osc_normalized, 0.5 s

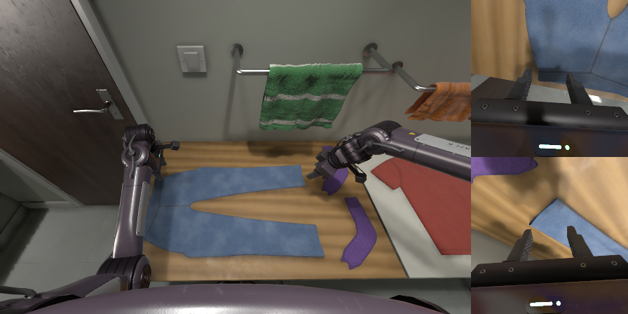R 542 -300 893, 29 20 -94, -74 66 -8, 55. L 542 281 891, 9 1 -100, -99 -8 -9, 55. Base. Head 0 52. Camera 131 -1 1505, 61 0 -79, 0 -100 0

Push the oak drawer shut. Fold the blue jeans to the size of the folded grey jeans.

[0.200, 0.058, -0.150, 0.026, 0.015, 0.012, -0.01, 0.055, 0.024, -0.153, -0.012, 0.039, 0.074, 0.00, 0.002, 0.001, 0.000, 0.000, 0.000]
